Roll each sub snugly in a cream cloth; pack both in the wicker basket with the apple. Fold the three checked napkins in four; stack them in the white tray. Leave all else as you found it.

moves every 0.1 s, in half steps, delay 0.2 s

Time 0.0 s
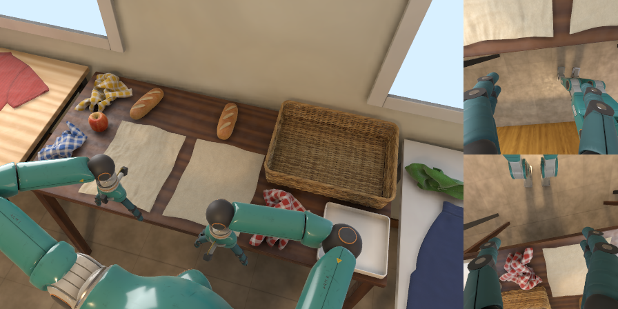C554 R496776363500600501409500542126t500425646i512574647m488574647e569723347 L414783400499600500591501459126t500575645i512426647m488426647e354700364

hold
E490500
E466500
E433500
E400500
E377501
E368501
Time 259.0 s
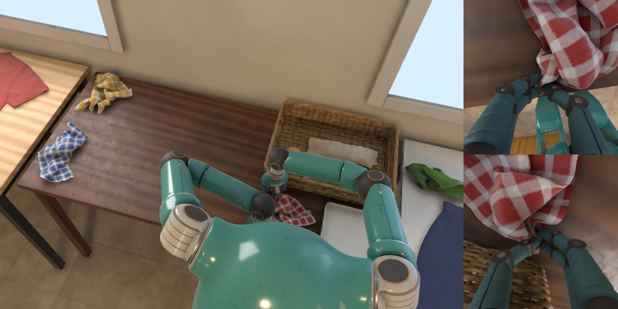C554 R541816436500600503401500484000t500491646i512505647m488505648e603740397 L526817391500600500589500454000t500509647i512494648m488495648e459755422

Rt500509497i500497498m500492497
hold
R504506500
hold
hold
R504506500
hold
hold
R504506500
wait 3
R502500500 L498498502
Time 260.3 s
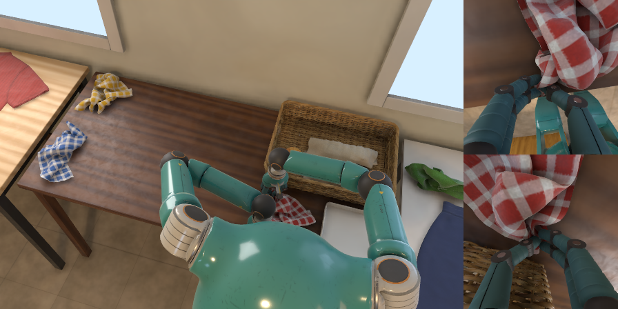C554 R541816436499600504401500484000t500491646i512504646m488505647e604740397 L527817390501600500589499453000t500507646i512494647m488495647e459756422

R500494500 L498492502
R496484500 L498482502i500507497
R492476498 L496474502
R492470498 L494470504
R494470498500502500500 L492470504
R496468496498512500500e502478506 L492470506500506500500
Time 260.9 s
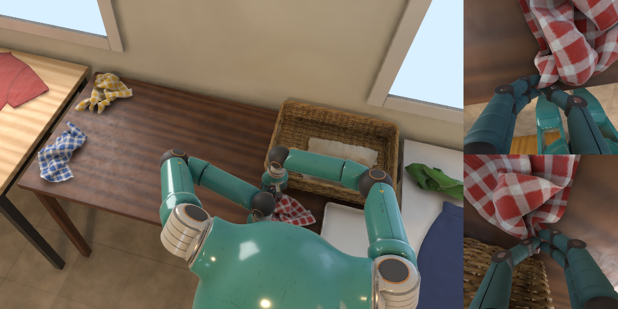C554 R540813435500600503401500484000t500491646i512505647m488505647e604739397 L526814391501600500589500454000t500506646i512494647m488495647e459754423

R498466496498520500500e502476506 L488468508500510502500
R498462496498526500500 L484466512500512502500
R498460496498528500500 L480464516500514500500
R498460494496528500500 L476464518500514500500
R498460496496526500500 L476464522500514500500
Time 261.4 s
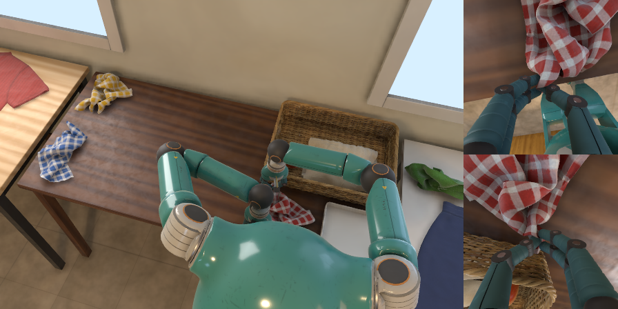C554 R539805435500600503400500494000t500491646i512505647m488505647e604733399 L524806393500600500586500449000t500506646i512494647m488495647e457747426

R500464496498520500500 L478470518498510500500
R498474496498514500500 L482478514498508500500
R498488498498508500500
L498498502
R500500500 L500500500
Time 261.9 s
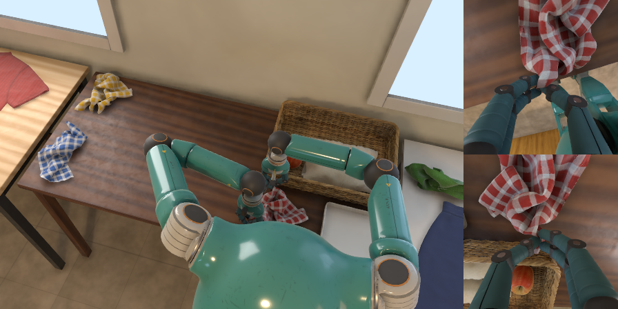C554 R539794433500600500401500517000t500491646i512505647m488505647e605729399 L518796398500600500579500439000t500506646i512494647m488495647e448738426

hold
hold
R508494496500508500500 L498494508502506500500
R518486492502516500500 L498484518502512500500
R528476490502524500500 L496474528502518500500
R536470485502530500500 L495466534502522500500
